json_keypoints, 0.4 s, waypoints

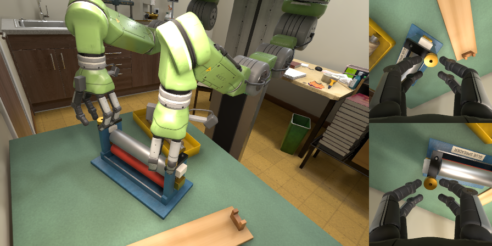R 702 -119 1021, 7 2 -100, -26 97 0, 34, tips 18 -25 146, 18 26 147, -18 24 146, -18 -25 146. L 693 112 1019, 3 -6 -100, 86 52 0, 35, tips 18 25 147, 18 -25 147, -18 -25 147, -18 25 147. Base. Camera 955 312 1336, -72 -43 -54, -57 81 11
{"right": {"points": [693.9, -121.0, 1140.7, 708.9, -145.3, 1021.0, 694.7, -92.9, 1020.9], "thumb": [18.4, -24.8, 146.3], "index": [18.4, 25.6, 146.8], "middle": [-18.4, 24.5, 146.4], "ring": [-18.4, -24.8, 146.4]}, "left": {"points": [689.2, 119.7, 1138.4, 716.7, 126.4, 1018.7, 669.9, 98.1, 1018.8], "thumb": [18.1, 25.3, 146.9], "index": [18.4, -25.5, 147.0], "middle": [-18.4, -24.6, 146.6], "ring": [-18.4, 24.7, 146.5]}, "base": [0.0, 0.0, 0.000]}

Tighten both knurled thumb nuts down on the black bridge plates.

{"right": {"points": [688.7, -115.4, 1141.1, 716.8, -118.5, 1021.4, 666.8, -97.5, 1021.4], "thumb": [18.4, -24.4, 146.9], "index": [18.4, 25.7, 146.9], "middle": [-18.4, 24.4, 146.5], "ring": [-18.4, -25.1, 146.2]}, "left": {"points": [693.4, 126.7, 1139.1, 705.1, 152.8, 1019.4, 698.1, 98.0, 1019.4], "thumb": [18.1, 25.2, 146.9], "middle": [-18.4, -24.4, 146.7], "ring": [-18.4, 25.0, 146.6]}, "base": [0.0, 0.1, 0.000]}
